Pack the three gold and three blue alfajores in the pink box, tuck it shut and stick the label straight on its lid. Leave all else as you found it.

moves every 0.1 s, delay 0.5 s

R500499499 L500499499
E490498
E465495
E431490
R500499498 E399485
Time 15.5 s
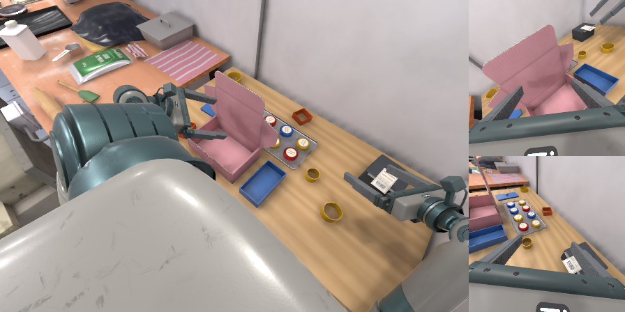C558 R596634319482556581598503520128e568650212 L486627363576556533527518406128e407640280 E552557

E379482
E378481
E394484
E427489
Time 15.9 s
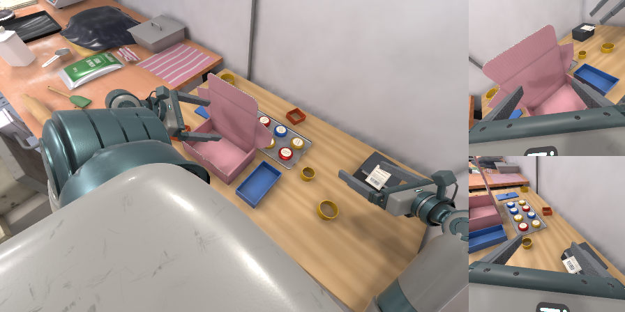C557 R590635325476556579596503527128e569651217 L477627362574556538534518408128e404641274 E548557

hold
L501499498
hold
hold
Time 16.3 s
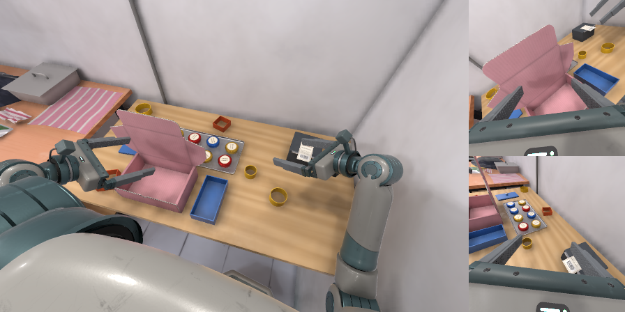C552 R529636357440556557570503572128e566652253 L413629332544556570576518437128e395642218 E518552

hold
hold
hold
L499499499500500501500
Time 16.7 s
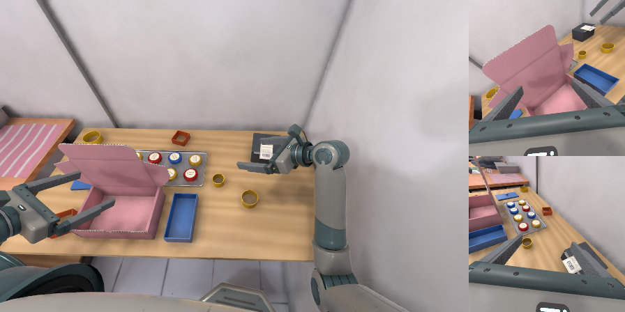C551 R511637359432556548559503580128e562653262 L400629319535556575584518448128e397643204 E510551

L492499499500499503500
L481498498500498507500e487490492
L466497498501496512500e477481486
L452494497501496517500e467472480
L440490498502495522500e461464478
L431483499502496527500e455455478
L427477502502497531500e451448479
L427469504503499534500e449442482
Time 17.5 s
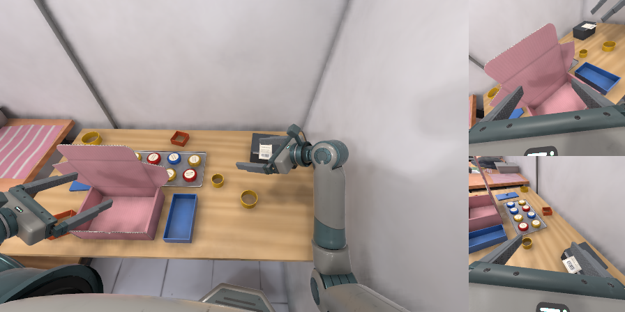C551 R511637359432556548559503581128e562653262 L397629318532557575584520449128e396642203 E510551

L430463508503501535500e449439486
L437458512503503535500e452438491
L447456516503505534500e456440497
L457457519503506531500e462444501
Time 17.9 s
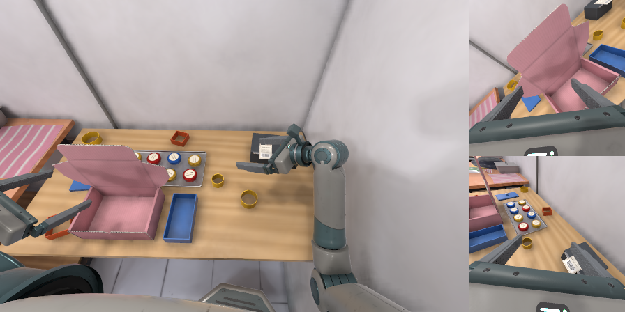C551 R511637359432556548559503581128e562653262 L380627318516562577580538453128e385632196 E510551

L467460520503506527500e467450504
L477466519503506523500e474458505
L486473515503505518500e482470505
L492482510502504512500
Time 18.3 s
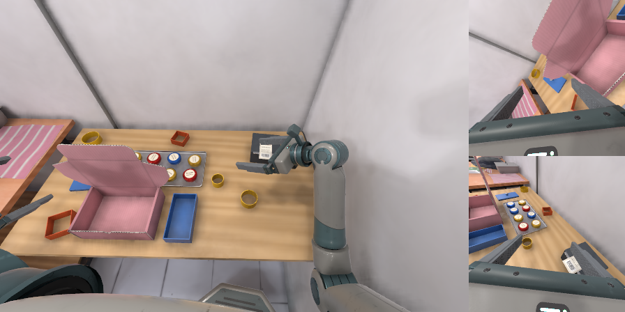C551 R511637360432556548559503581128e562653262 L355615320491561579557568454128e365608191 E510551

hold
L499494501
hold
hold
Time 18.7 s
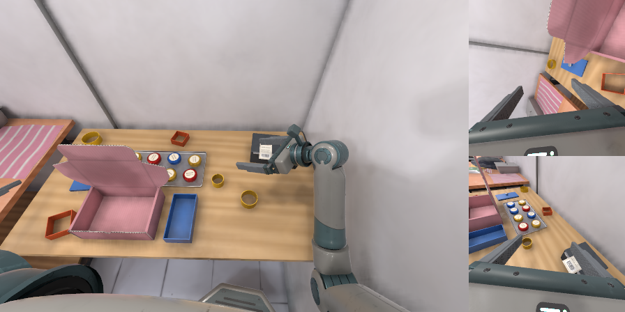C551 R511637360432556548559503581128e562653262 L345604326480556581534581452128e357596192 E510551

hold
hold
hold
hold
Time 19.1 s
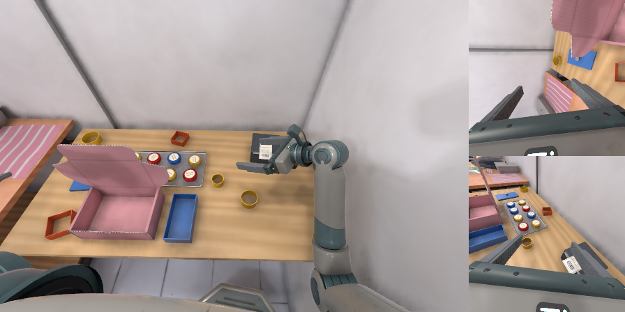C551 R511637359432556548559503581128e562653262 L343600329478552582524585452128e354591193 E510551

L502498497
hold
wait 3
B499502500
B496510502
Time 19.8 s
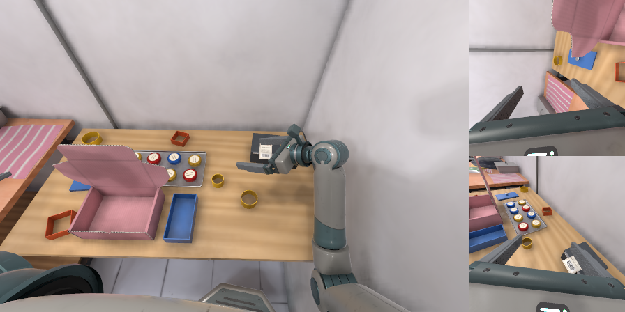C551 R511637359432556548559503581128e562653262 L343600329478552582524585453128e354591193 E510551

B490522505
B483535508
B478546511
L495501497 B475554513
B473558513
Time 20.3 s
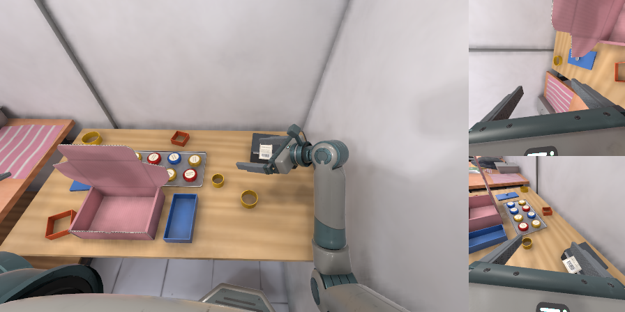C551 R511637359432556548559503581128e562653262 L343600328478552582524585453128e354591192 E510551

B472558513
B474555512
B477548511
B482539509
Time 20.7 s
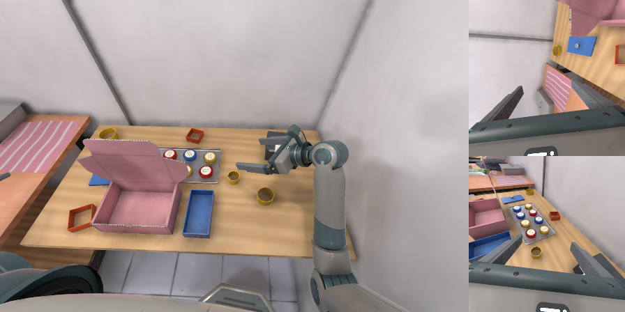C551 R510637359432556548559503581128e564653262 L342599328477552582524585453128e357591193 E510551

B487528507
B494515504
hold
hold
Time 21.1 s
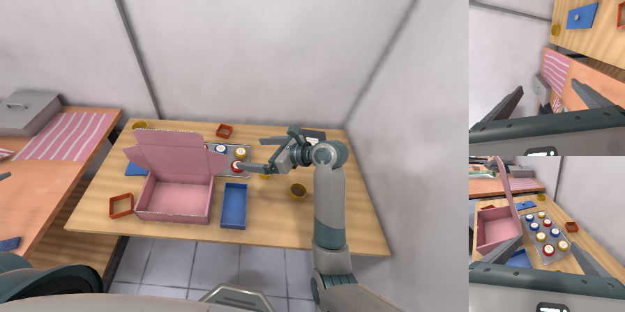C551 R512637360432556548559502581128e566653262 L344600329478552582524585453128e358591194 E510551

B499501500
B498503501
B498505501
B498505501
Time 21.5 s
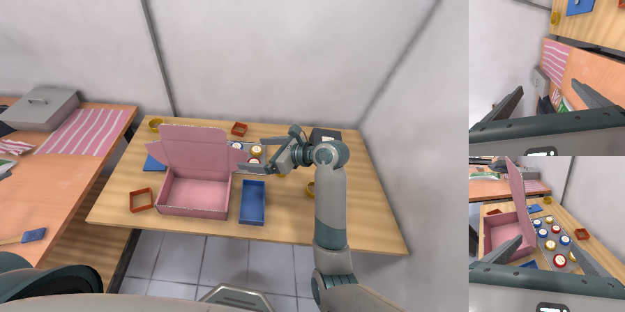C551 R512637360433556548559502581128e565653262 L344600329478552582524585453128e356591193 E510551

B497506501
B497507501
B497507502
B496508502
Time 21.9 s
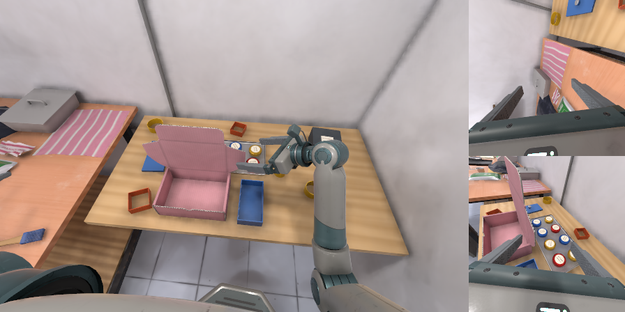C551 R511637359432556548559503581128e562653262 L343599328478552582524585453128e354591192 E510551

B496508502
B496509502
B496510502
B495511502
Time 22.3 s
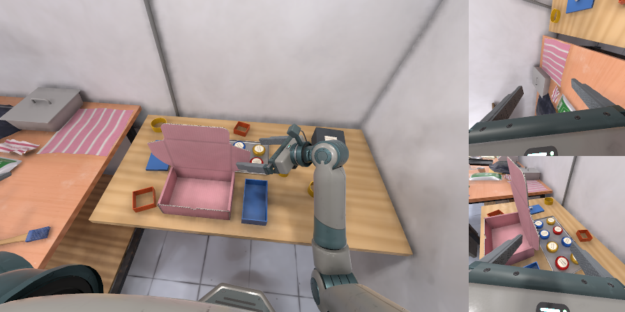C551 R511637360432556548559503581128e563653262 L343600328478552582524585453128e355591192 E510551

B495510502
B495510503
B495510503
B495510502
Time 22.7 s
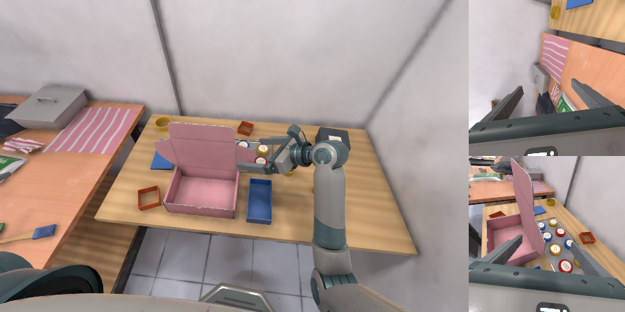C551 R511637359432556548559503581128e563653262 L343600328478552582524585453128e355591193 E510551

B495510502
B496510502
B496510502
B496509502
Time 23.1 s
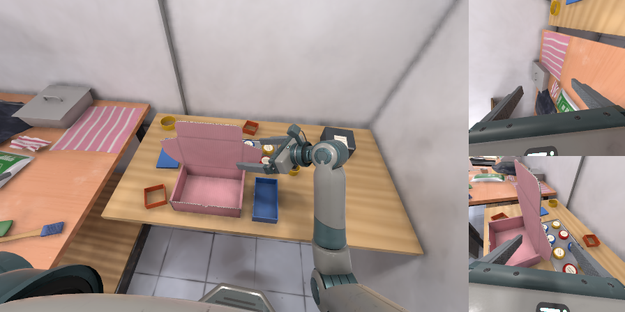C551 R511637359432556548559503581128e563653262 L343600328478552582524585453128e355591193 E510551

B496508502
B496508502
B497507502
B497507502
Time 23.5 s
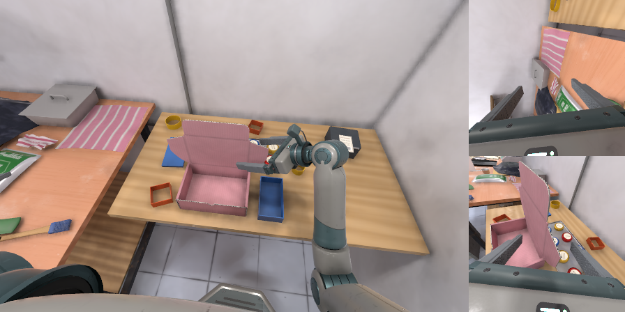C551 R511637360432556548559503581128e563653262 L343600329478552582524585453128e355591193 E510551

B498505501
B498505501
B498504501
hold
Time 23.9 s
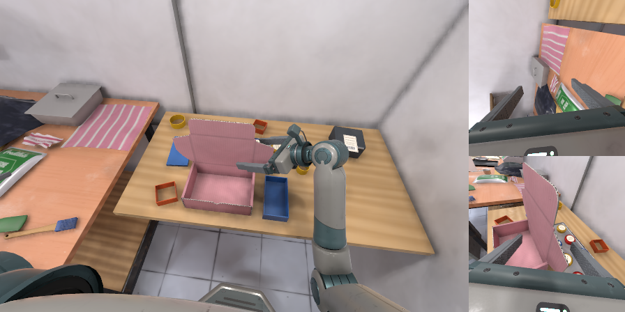C551 R511637359432556548559503581128e563653262 L343600328478552582524585453128e355591193 E510551

B499501500
hold
hold
B500501500
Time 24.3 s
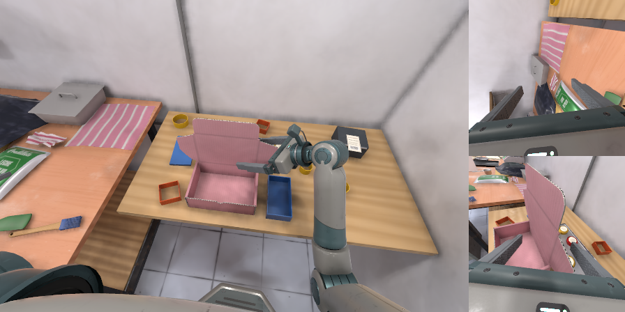C551 R511637360432556548559503581128e563653262 L343600329478552582524585453128e355591193 E510551

hold
B499502500
hold
B499502501
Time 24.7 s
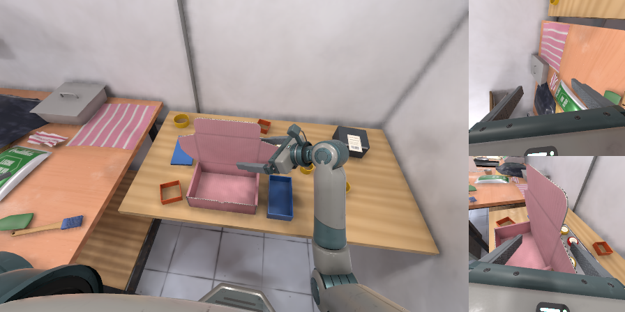C551 R511637360432556548559503581128e562653262 L343600329478552582524585453128e354591192 E510551

B499502501
B499503501
B499503500
B499503501
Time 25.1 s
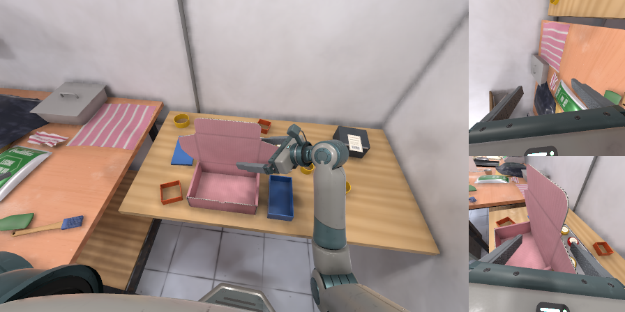C551 R511637359432556548559503581128e562653262 L343600328478552582524585453128e355591192 E510551

B498503501
B498504501
B498504501
B498504501
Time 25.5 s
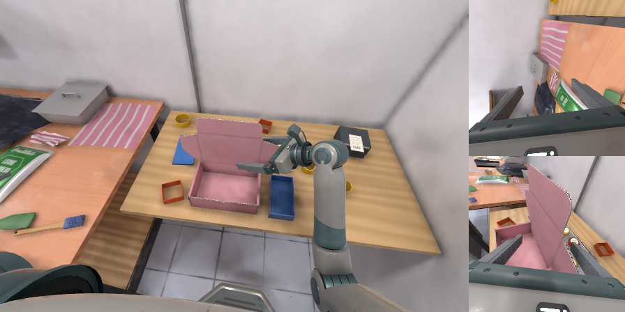C551 R511637360432556548559503581128e562653262 L343600328478552582524585453128e355591192 E510551

B498504501
B498505501
B498505501
B498505501
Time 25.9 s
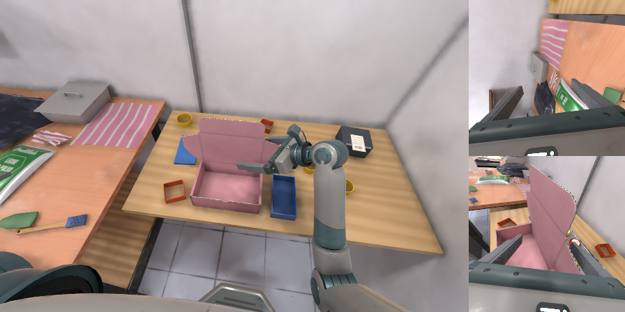C551 R511637360432556548559503581128e562653262 L343600328478552582524585453128e354591192 E510551

B498505501
B498505501
B498505501
B498505501
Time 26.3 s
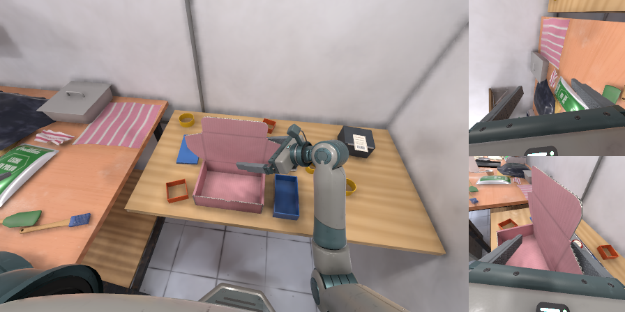C551 R511637359432556548559503581128e563653262 L343600328478552582524585453128e355591192 E510551

B497505501
B497505501
B497505501
B498505502
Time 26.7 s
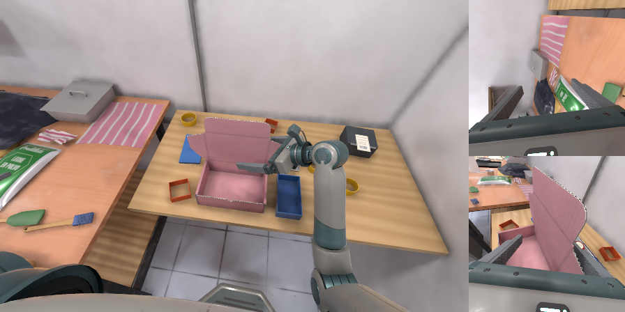C551 R511637360432556548559503581128e563653262 L343600328478552582524585453128e355591192 E510551

B498505502
B498505501
B498505501
B498505501
